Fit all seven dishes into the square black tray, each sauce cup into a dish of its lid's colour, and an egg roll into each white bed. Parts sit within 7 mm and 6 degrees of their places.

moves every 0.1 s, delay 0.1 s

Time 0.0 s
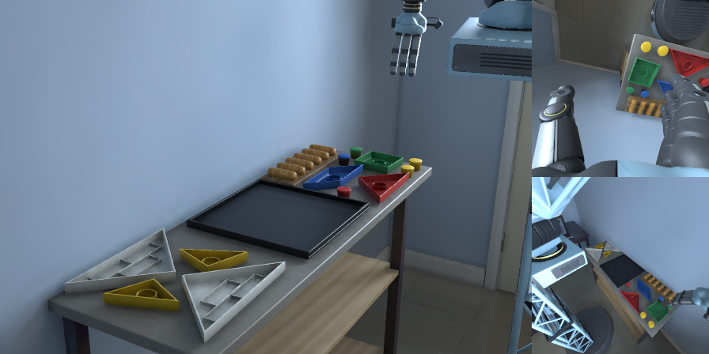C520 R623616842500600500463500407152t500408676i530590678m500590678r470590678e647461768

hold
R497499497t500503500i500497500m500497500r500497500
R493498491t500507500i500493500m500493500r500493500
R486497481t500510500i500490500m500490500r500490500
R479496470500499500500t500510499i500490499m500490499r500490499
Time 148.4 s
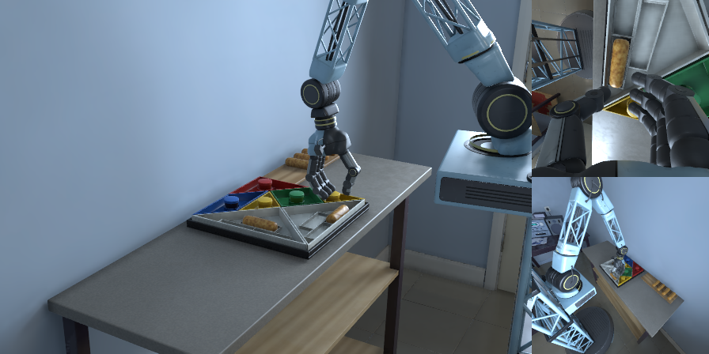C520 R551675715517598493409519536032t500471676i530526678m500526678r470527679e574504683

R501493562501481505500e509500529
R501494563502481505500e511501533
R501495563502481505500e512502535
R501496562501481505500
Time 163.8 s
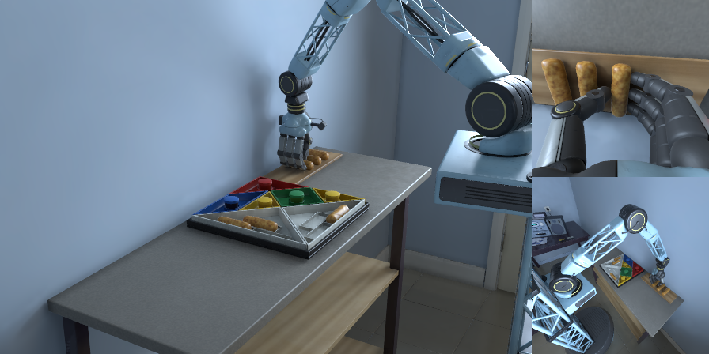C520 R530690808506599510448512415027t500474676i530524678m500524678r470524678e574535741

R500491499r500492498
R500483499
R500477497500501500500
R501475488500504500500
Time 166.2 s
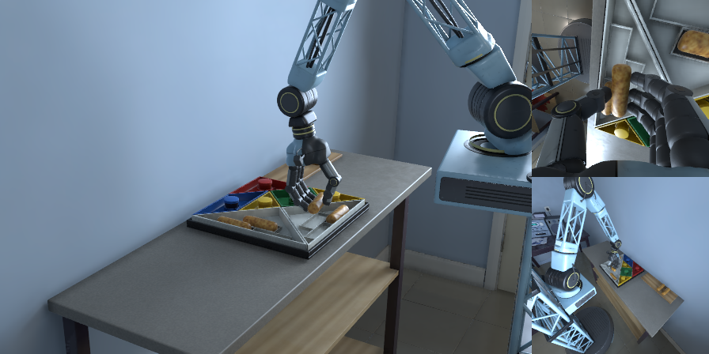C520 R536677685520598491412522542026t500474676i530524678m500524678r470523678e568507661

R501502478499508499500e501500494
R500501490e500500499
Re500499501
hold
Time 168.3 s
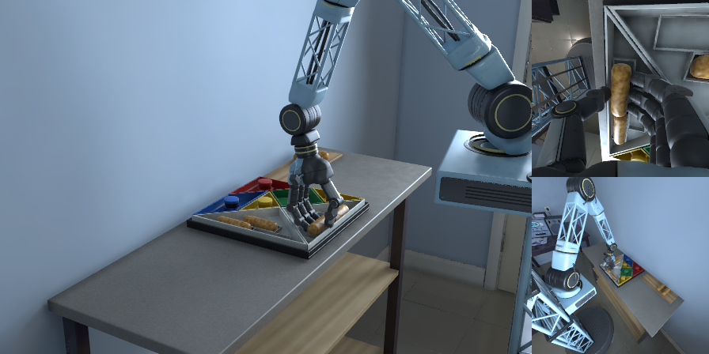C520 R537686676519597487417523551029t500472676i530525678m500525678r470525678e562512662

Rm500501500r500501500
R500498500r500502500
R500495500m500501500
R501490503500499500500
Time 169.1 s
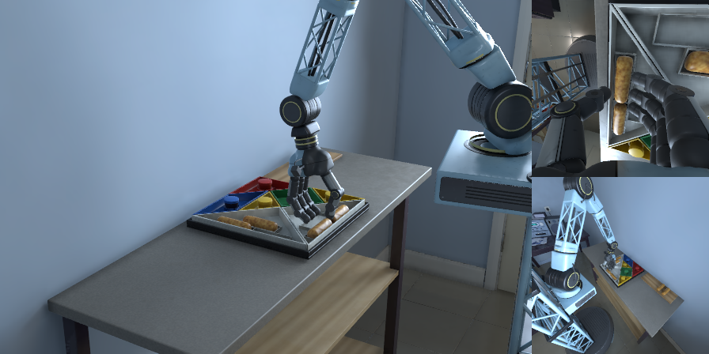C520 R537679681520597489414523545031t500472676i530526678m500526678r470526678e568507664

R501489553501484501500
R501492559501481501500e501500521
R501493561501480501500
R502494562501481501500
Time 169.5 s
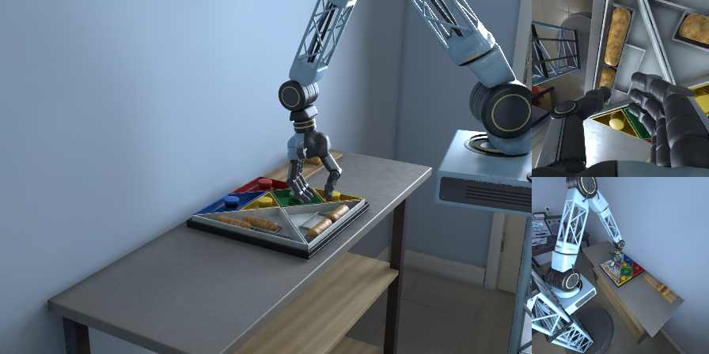C520 R537674704520598494405521523031t500472676i530526678m500526678r470527678e569506675

R501495562501481501500
R501497562501481502500
R501498561501481502500
R501498562500480502500
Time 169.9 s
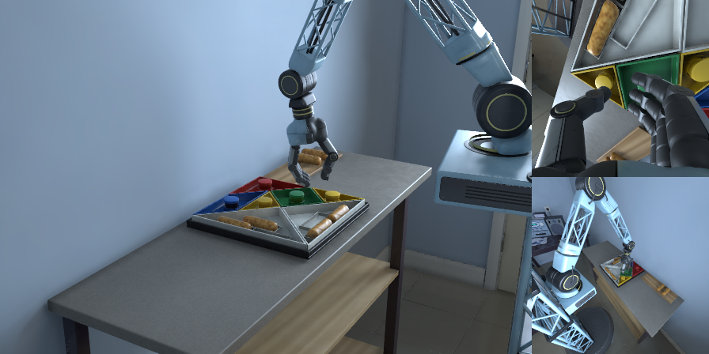C520 R537672731518598500402518495031t500472676i530526678m500526678r470527678e570508689

R501499562500480502500
R501501562501481502500e502509532
R501502562501481502500e502511533
R501503561500481501500
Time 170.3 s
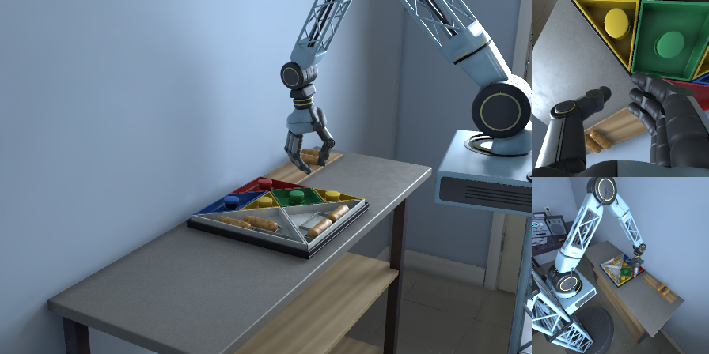C520 R537672758515599505407516467031t500472676i530526678m500526678r470527678e571512704

R502504562500481502500
R502505562500481502500
R502506562500481502500
R501507562500481502500
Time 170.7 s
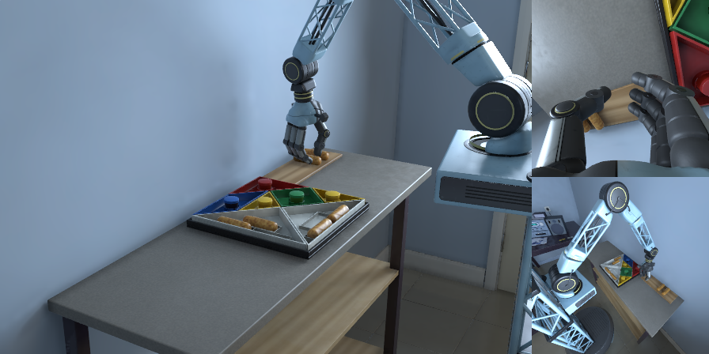C520 R537674785512599507420514441031t500472676i530526678m500526678r470527678e575519722

R501508562500481502500
R501507557499482502500
R501507550499484502500e512521533
R501505539500488502500e508517524
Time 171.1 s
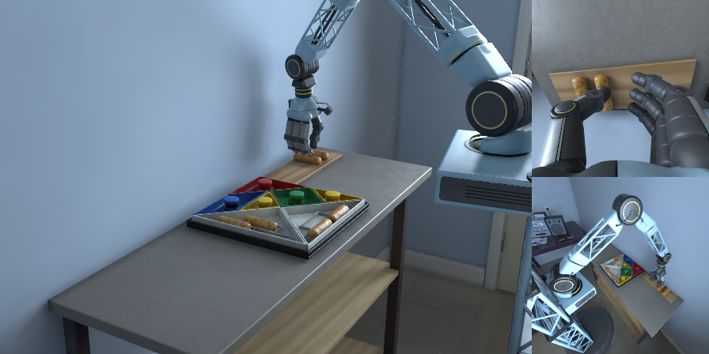C520 R537677811508599508439511421031t500472676i530526678m500526678r470527678e581528740

R500504525501492501500e506511516
R500502513501496501500e504505508
R500501505
R500499501
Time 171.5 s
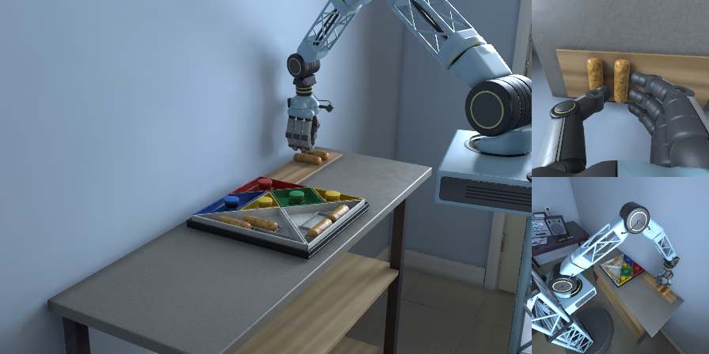C520 R537678821506599509448511415031t500472676i530526678m500526678r470527678e582532744

hold
hold
R500504500t500497500i500503500m500503500r500502500
R500508499
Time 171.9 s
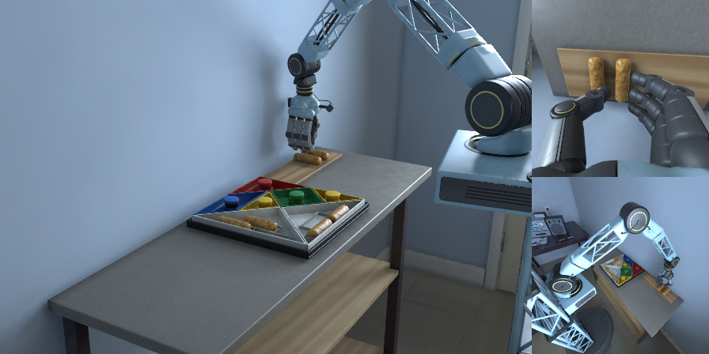C520 R537678821506599509448511416031t500472676i530526678m500526678r470527678e582532744

R500514499r500502500
R501519499500499500500
R501521499
R501518500
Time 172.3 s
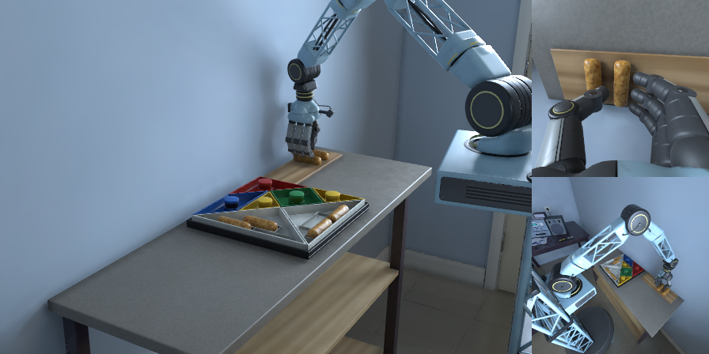C520 R538685820506599509448511415036t500469676i530529678m500529679r470529678e580536747

R501512500
R500506500
R500502500
hold
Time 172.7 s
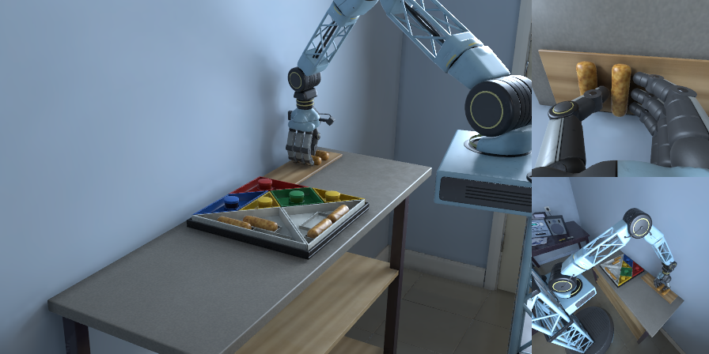C520 R538690820506599509448511415037t500469676i530529678m500529679r470529678e580538748

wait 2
Rt500504500i500496500m500496500r500496500
Rt500508500i500492500m500492500r500492500
Rt500511500i500489500m500489500r500493500
Rt500506500i500494500m500494500r500494500
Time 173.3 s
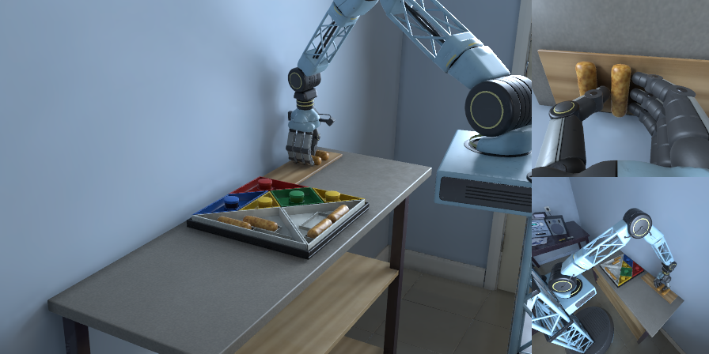C520 R538690820506599509448511415029t500473676i530525679m500525679r470525679e580538748

Rt500504499i500498499m500498499r500498499
Rt500509496i500497498m500496498r500495498
Rt500514494i500494497m500493497r500493497
Rt500515494i500493497
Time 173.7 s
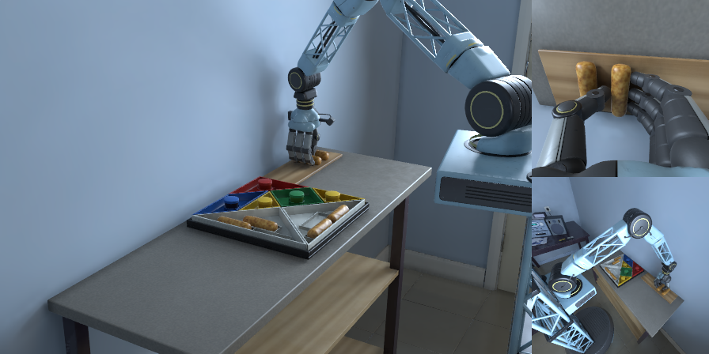C520 R538690820506599509448511415027t500473677i530524679m500524679r470524679e580538748

R500498500t500515494i500491497m500491497r500491497
R500494500t500515495
R500488499
R500480499i500492498
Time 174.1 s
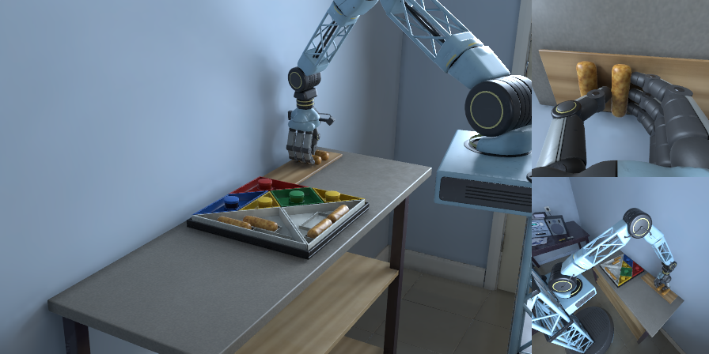C520 R538688820506599509448511415026t500474676i530524678m500524678r470523678e580536747

R500476494500503500500
R500476484500506500500
R498480471500510500500
R497485457500515499500
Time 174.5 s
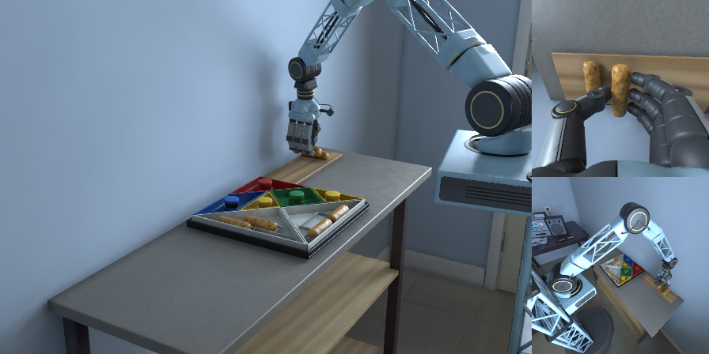C520 R538679816506599509443511419026t500474676i530524678m500524679r470523678e581528740

R498491446500519499500
R498494439500521499500
R498495437499522499500
R497497436499523500500e486483459
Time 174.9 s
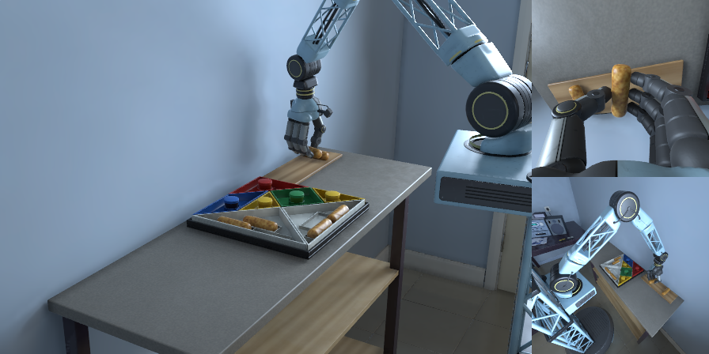C520 R537675792508599508422511438026t500474676i530524678m500524679r470523678e577519724

R497498436499523500500
R497498436500522499500
R498498437500522499500
R498500436499523499500
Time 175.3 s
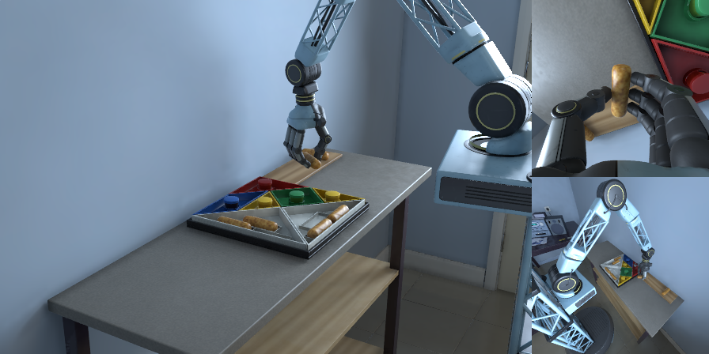C520 R536674765510599505406511467026t500474676i530524678m500524679r470523678e572512706

R498501436499523500500
R497501437499522500500
R498501436499522499500
R498503436499522499500e495494461
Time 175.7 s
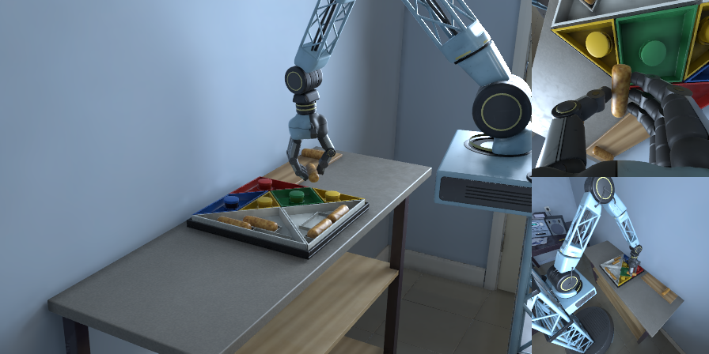C520 R536675737511599500401511501026t500474676i530524678m500524679r470523678e571508690

R497503437500522500500
R497504437500522500500
R498504441499521500500
R499504447499519500500
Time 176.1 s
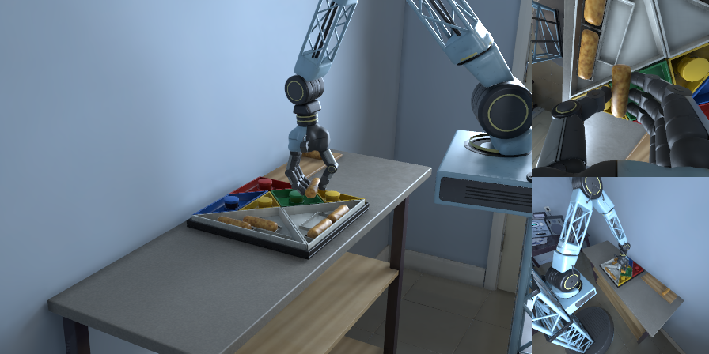C520 R535676709510599497406511533026t500474676i530524678m500524679r470523678e570506674

R499502459499515500500
R499501472499509500500
R499501485499505500500
hold
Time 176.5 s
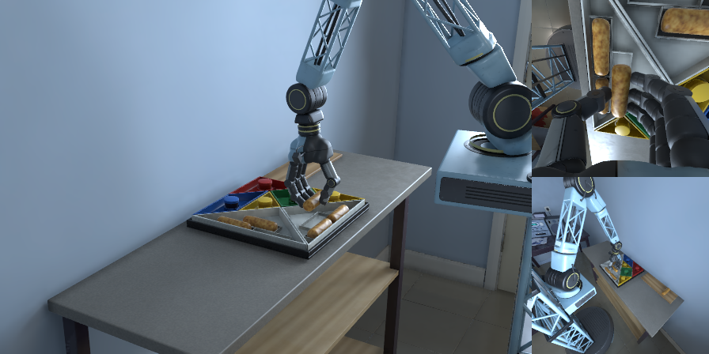C520 R535677694510599495414511551026t500474676i530524678m500524679r470523678e570505667

hold
hold
R501502500
R501505500
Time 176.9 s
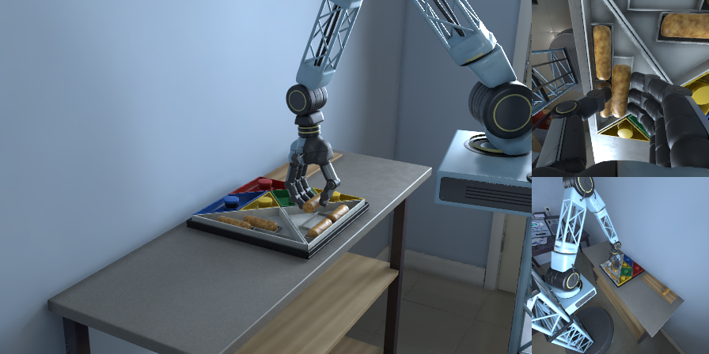C520 R535677693510599494415511552026t500474676i530524678m500524679r470523678e570506667

R501510500
R501514500500499501500
R501515500
R501513500
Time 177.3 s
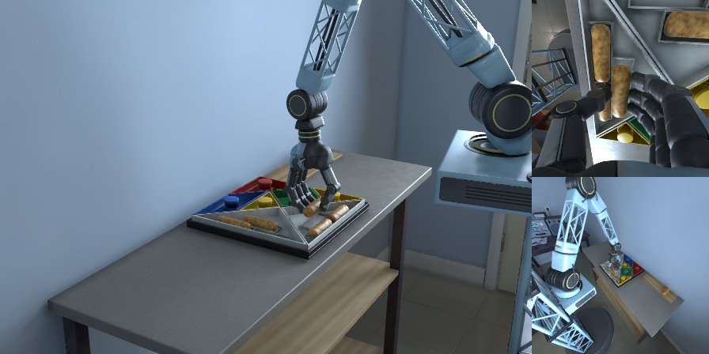C520 R535682693509599494415511551026t500474676i530524678m500524679r470523678e566509669

R500509500
R500505501
hold
R500500500
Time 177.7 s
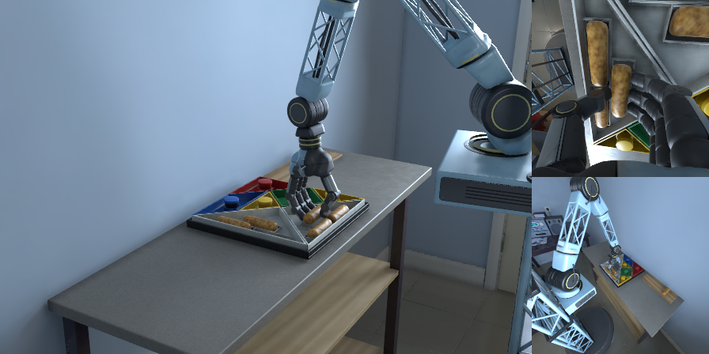C520 R535686693509599494415511551026t500474676i530524678m500524679r470523678e564510671

hold
hold
Rt500511497i500494498m500493498r500494498
Rt500504499i500498499m500498499r500498499
Rt500499500i500501500m500501500r500501500
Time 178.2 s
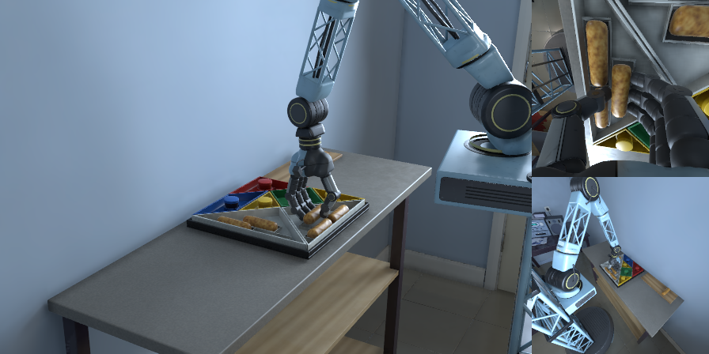C520 R535686693509599494414511551027t500473676i530524678m500524679r470524678e564510671

hold
Rt500499500i500501500m500501500r500501500
Ri500501500m500501500r500501500
Rt500499500i500502500m500502500r500502500
hold
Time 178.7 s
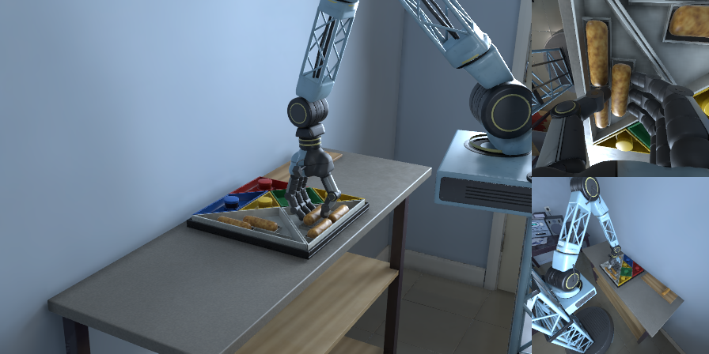C520 R535686693509599494414511551030t500472676i530526678m500525679r470525678e564510671

Ri500501500
R501496500
R501491501
R501486506500498500500
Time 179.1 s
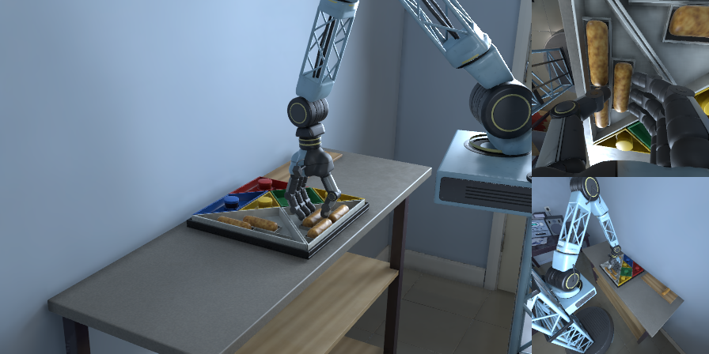C520 R535685693509599494414511551032t500471676i530527678m500527679r470527678e566509670

R501482513500496500500
R502481526500492501500
R504483540501487502500e514491515
R506487553501483503500e512494525
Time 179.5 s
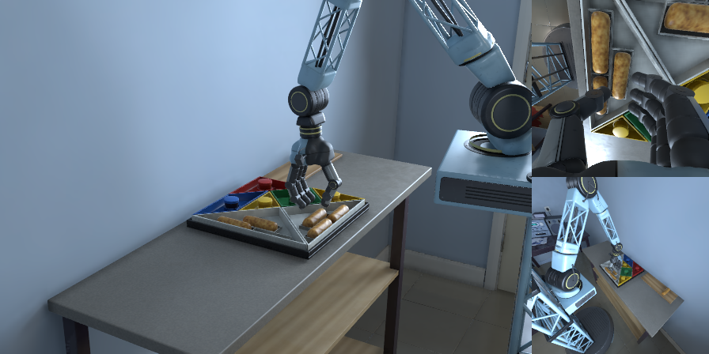C520 R536677701508600495410509543032t500471676i530527678m500527679r470527678e572505674

R507491559501481503500e511496534
R507493561501481503500
R506494559501481503500
R506495556501482503500e510502533
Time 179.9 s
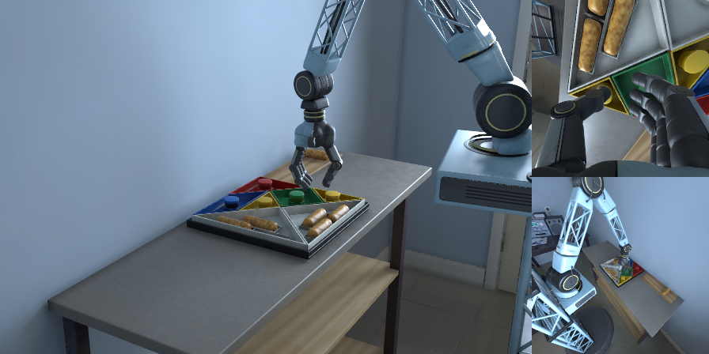C520 R538673726504600498401504516032t500471676i530527678m500527679r470527678e577504690

R506496554501483504500e510503533
R506497554501483504500e512504535
R506498554500483503500
R506500553500484503500
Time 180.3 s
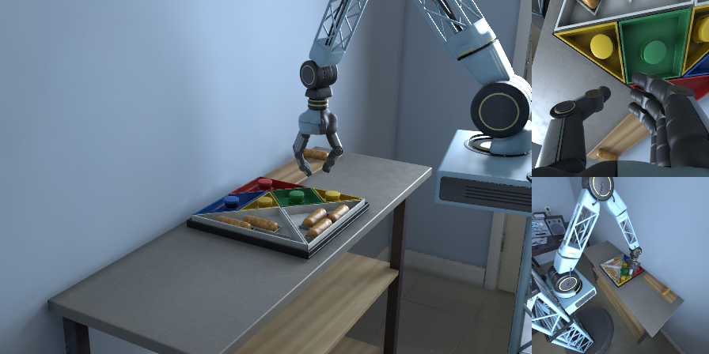C520 R540672750499600499401499489032t500471676i530527678m500527679r470527678e581506705

R506500553500484504500
R506500553499483504500
R507502555499482504500
R506504558499482504500
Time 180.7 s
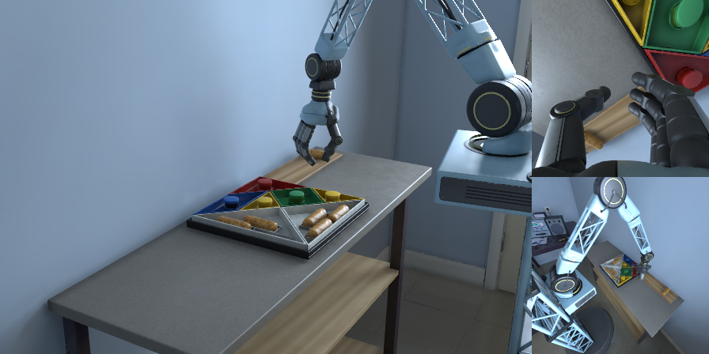C520 R543672773495600497407495465032t500471676i530527678m500527679r470527678e588510723

R506505560499481504500
R506505562499480504500e516525544
R507506564498480503500
R507508565498480503500
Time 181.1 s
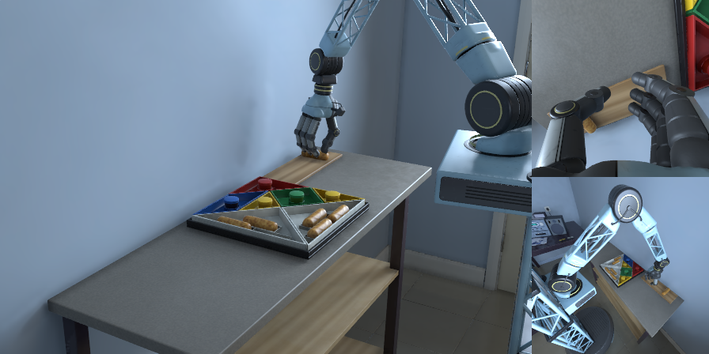C520 R545674799492599493421489439032t500471676i530527678m500527679r470527678e595521743

R507509564498480504500
R506508558498482504500
R505506547498486502500
R503505532499490501500
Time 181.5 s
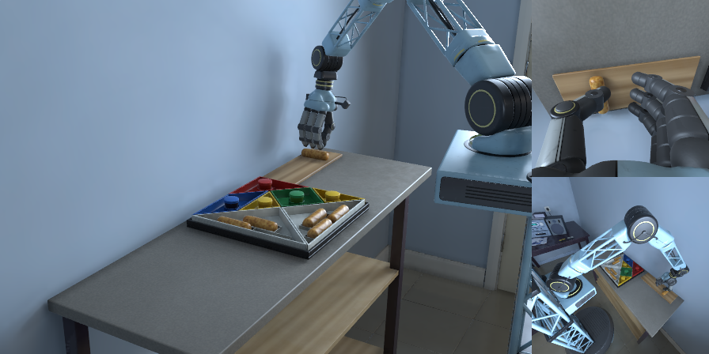C520 R547677825491599486442483420032t500471676i530527678m500527679r470527678e601537760

R501503519500494501500
R501501508
hold
hold
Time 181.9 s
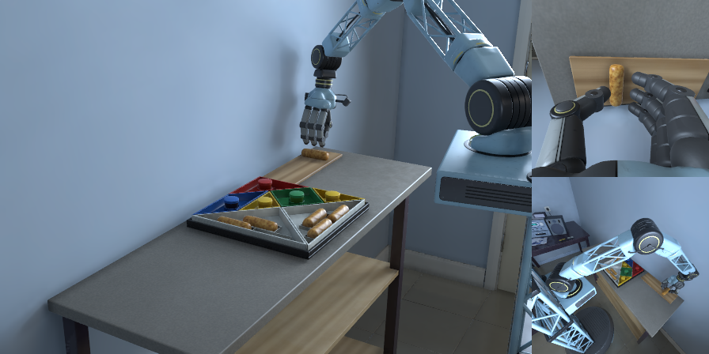C520 R548678832491598485448482416032t500471676i530527678m500527679r470527678e602541764

hold
R500503500t500499500i500501500m500501500r500501500
R500508500t500498500i500502500m500502500r500502500
R500515500
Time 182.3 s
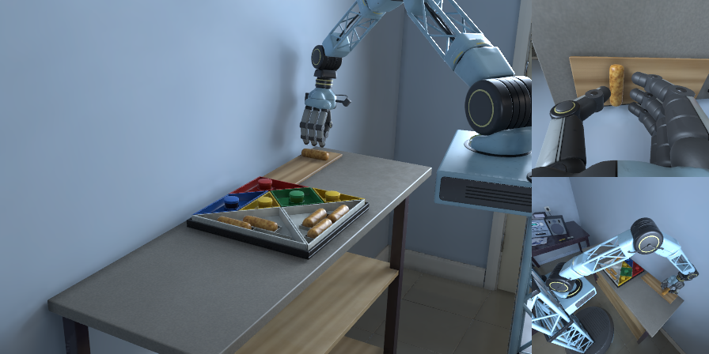C520 R548679832491598485448483416033t500471676i530527678m500527679r470527678e602542764

R501519500m500501499
R501520499
R500518499
R500512499
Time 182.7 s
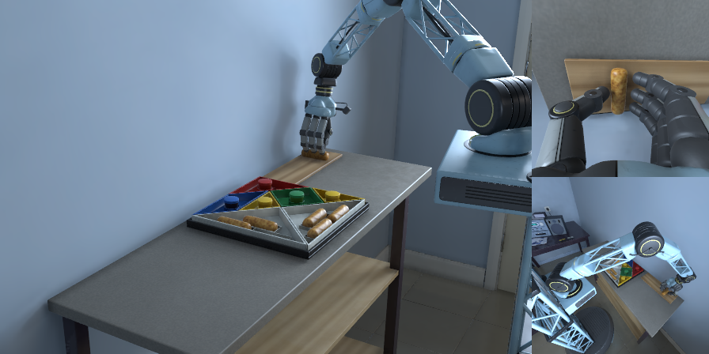C520 R548687832491598485448482416036t500469676i530529678m500528678r470529679e601547766

R500507500
hold
R500502499t500499500
R500502499t500498500
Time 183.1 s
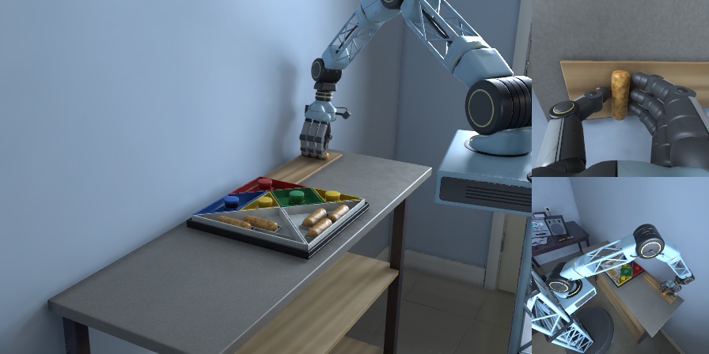C520 R548689832491599485448483416035t500470676i530529679m500529678r470529679e601547767

hold
Rt500501500i500497499m500499500r500497499
R500503499t500505500i500494499m500495500r500494499
Rt500509501i500491500m500492501r500491500
R500503499t500510500i500495500m500490500r500495500
Rt500498500i500501500m500499500r500501500
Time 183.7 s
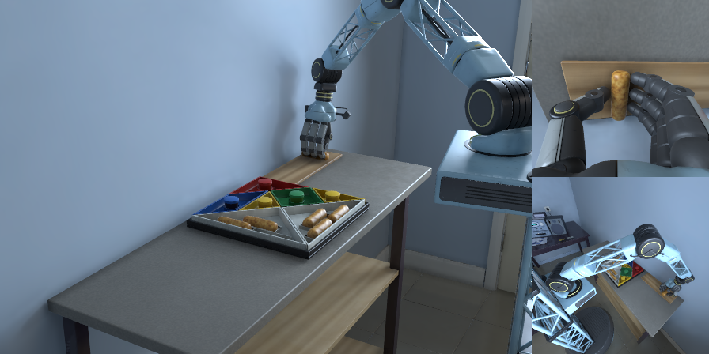C520 R548689832491599486448483416028t500473676i530524678m500524679r470524678e601547767

Rt500504498i500498499m500498499r500497499
Rt500509496i500494498m500496498r500494498
Rt500514495i500492497m500493497r500492497
Rt500513496
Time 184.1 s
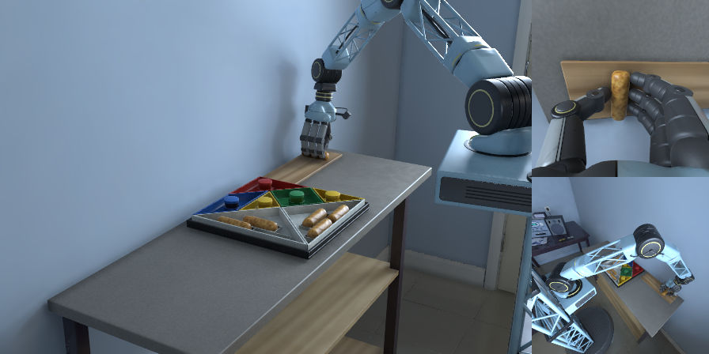C520 R548690832491599486448483416027t500474675i530524678m500524678r470524678e601548767

Ri500493498m500493498
Rr500493498
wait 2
R500499499
R500494499
R499484499e500490494
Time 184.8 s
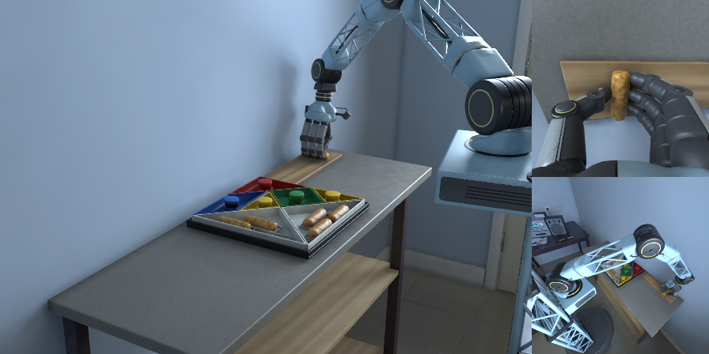C520 R548689832491599485448483416026t500474675i530524678m500524678r470524678e601547767

R499475497e500484490
R497474489
R495477479
R491483465499499501500
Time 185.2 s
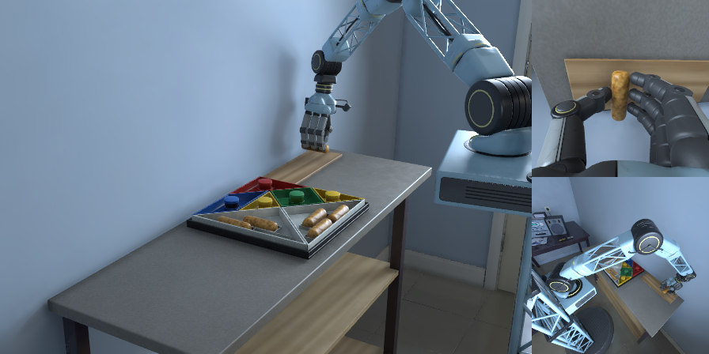C520 R547680829491598485448483416026t500474675i530524678m500524678r470524678e601538761

R487489453
R485493444
R483495439498500500500
R483496437498500501500
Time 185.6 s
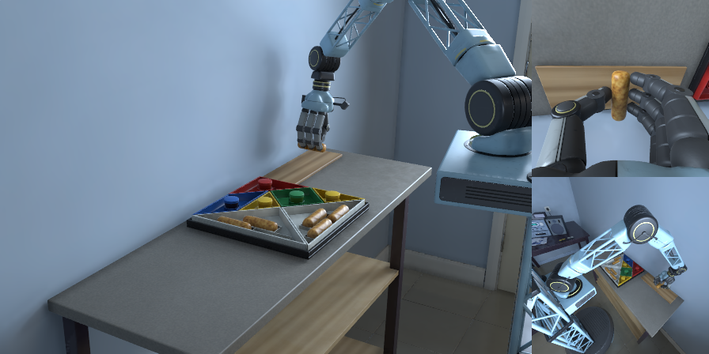C520 R542676808490598485449482416026t500474675i530524678m500524678r470524678e600527751

R484497438498500501500e491478474
R484497438
R483498438498500500500
R484499438
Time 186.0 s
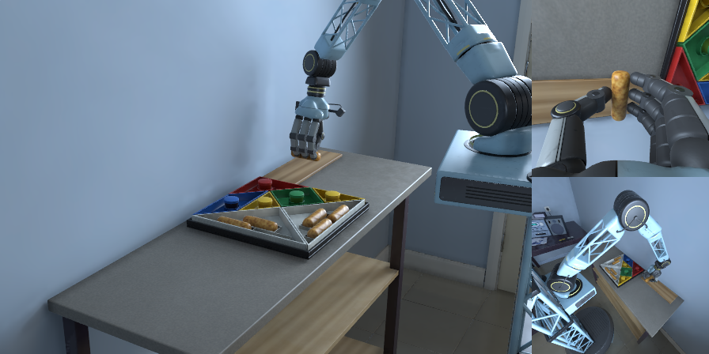C520 R535675781489598483449480416026t500474675i530524678m500524678r470524678e596518740

R484498439498499501500
R483498438498499501500
R484499438498500501500
R484500438e487490476
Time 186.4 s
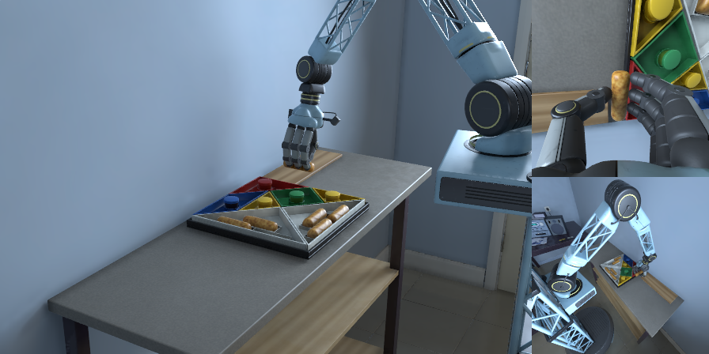C520 R528674754488597481450477417026t500474675i530524678m500524678r470524678e593512730

R484500438498500501500e486492476
R483501438
R484501439498499501500
R484502438
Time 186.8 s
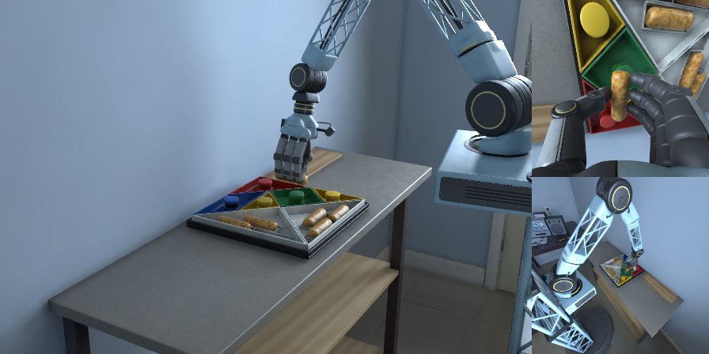C520 R522675727487597479450476417026t500474675i530524678m500524678r470524678e587509720

R484502438
R483502438498500501500
R483502438
R484503439498500501500
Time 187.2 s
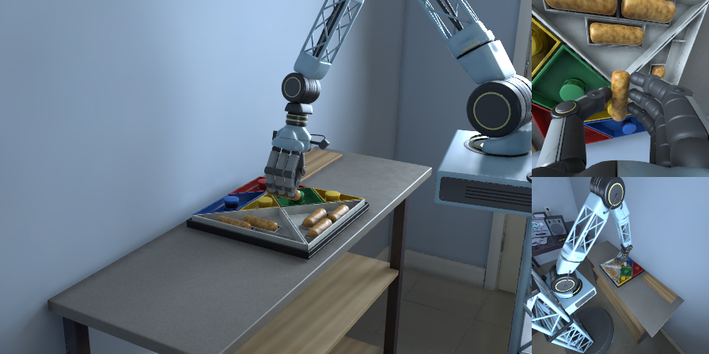C520 R515676700486596477450473418026t500474675i530524678m500524678r470524678e580508709

R484503439e481501472
R486503445e482502473
R488502453499500501500e486502478
R492501467e491502486
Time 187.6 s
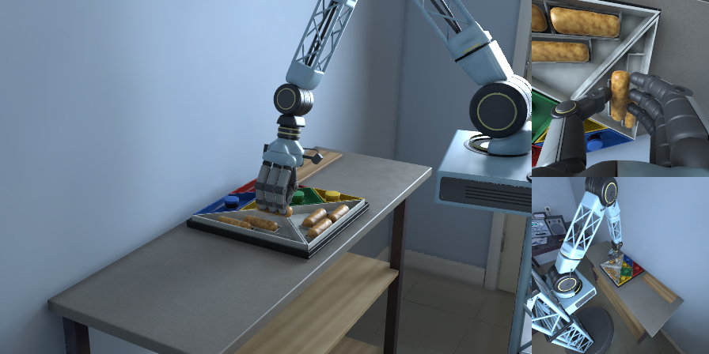C520 R509677675486596476450472418026t500474675i530524678m500524678r470524678e572509698

R495501480e494502492
R497500491e497501498
Re499501501
R500500500499499501500
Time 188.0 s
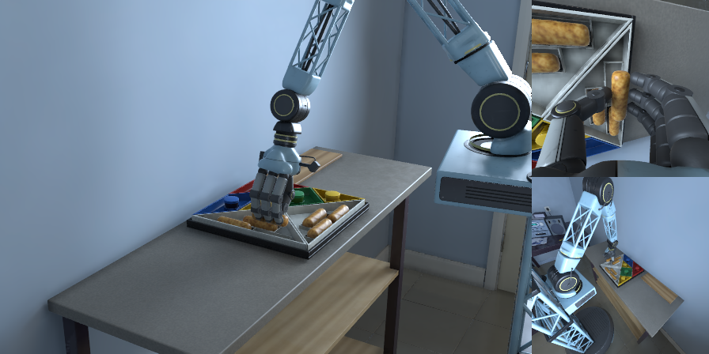C520 R507677668485596476450472418026t500474675i530524678m500524678r470524678e571509695

hold
hold
R500502500
R500506500
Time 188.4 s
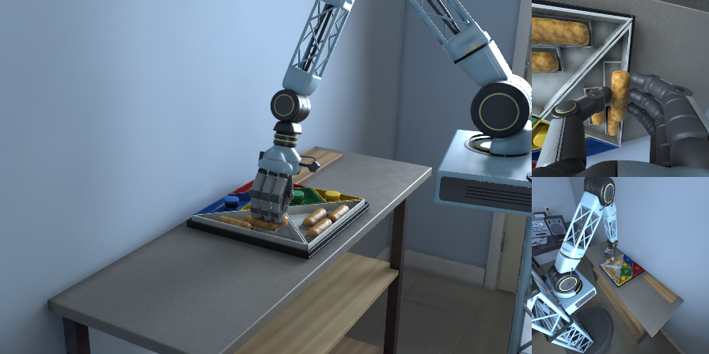C520 R507678668485596475451470418026t500474675i530524678m500524678r470524678e570510696

R500511501
R500513501
R501514500
R501512500
